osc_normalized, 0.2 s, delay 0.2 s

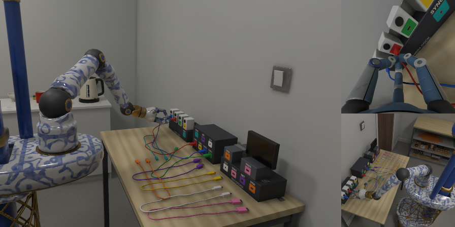R 646 334 88, 95 0 -31, -31 0 -95, 0, tips 0 -4 144, 8 4 147, -5 5 148. Base. Camera 59 -1051 547, 38 88 -27, 92 -39 4

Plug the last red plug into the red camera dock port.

[-0.022, 0.004, -0.003, 0.000, 0.000, 0.000, 1.00, 0.000, -0.007, 0.001, 0.006, 0.003, 0.002, -0.008, 0.006, 0.002, 0.000, 0.000, 0.000]
